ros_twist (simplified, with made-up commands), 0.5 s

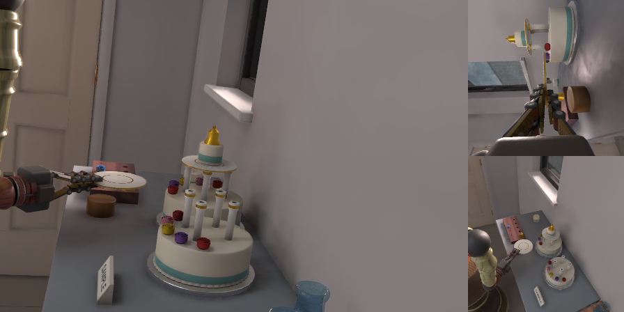R 380 -192 106, 96 27 -1, 0 -2 -100, 4. Base. Camera -105 -1398 509, 58 78 -22, 81 -56 15

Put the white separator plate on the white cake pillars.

twist: {linear: {x: 0.038, y: -0.139, z: 0.080}, angular: {x: 0.01, y: 0.01, z: -0.67}}
gripper: {position: 0.000}
cmd_vel: {linear: {x: 0.000, y: 0.000}, angular: {z: 0.000}}
